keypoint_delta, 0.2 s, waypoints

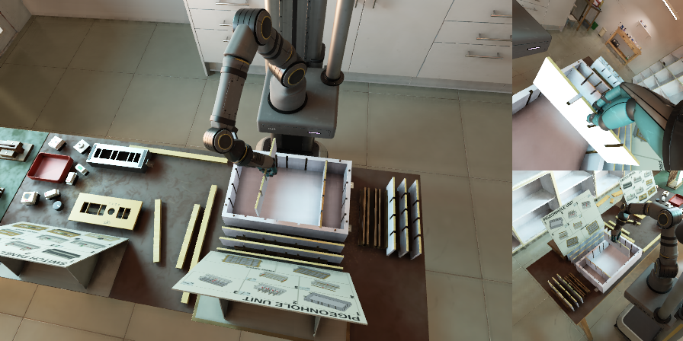R -40 896 471, 4 100 4, 98 -3 -18, 0, tips 14 33 104, 18 46 105, 4 45 105. Base. Camera 1079, -7 88 47, 100 8 0

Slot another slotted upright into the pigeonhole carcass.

R449517513499501502499501502t505534480i497479488m500488493 B500500501
